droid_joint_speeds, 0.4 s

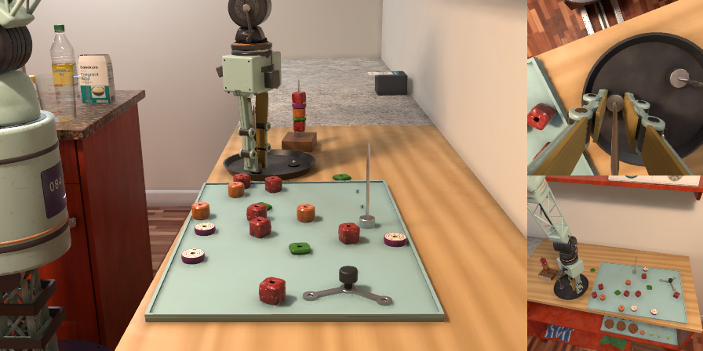R joints 4 36 126 0 18 -155, 633 -46 917, 0 0 -100, 49 87 0, 26. Torso joints 159. Base. Camera 745 -1412 1308, -7 95 -30, 100 6 -3

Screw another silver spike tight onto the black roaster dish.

[0.00, 0.00, 0.00, 0.00, 0.00, 1.29, 1.00, 0.000, 0.000, 0.000, 0.000]
